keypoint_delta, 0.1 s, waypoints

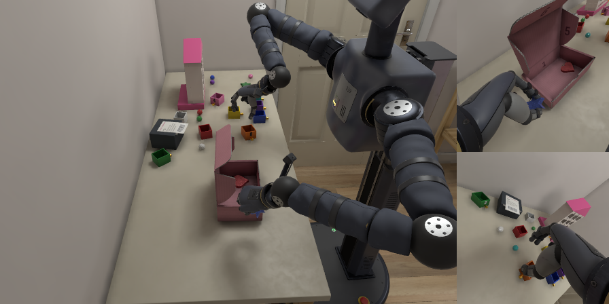R 44 665 1099, -14 99 10, -79 -17 58, 55, tips 15 12 124, 24 81 125, 6 82 125, -10 40 66, -21 39 60. L 72 734 681, 19 91 36, 92 -4 -39, 21, tips 14 -23 124, 24 -52 126, 6 -66 125, -10 -43 56, -22 -42 51. Base. Camera 849, -1 62 79, 100 2 0

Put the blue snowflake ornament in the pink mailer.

R500499500504501498497500503t500500500i500500500m500500500r500500500l500499499 L536486568471513475498510466t502487497i497511495m500502499r500500500l501501502 B500500500
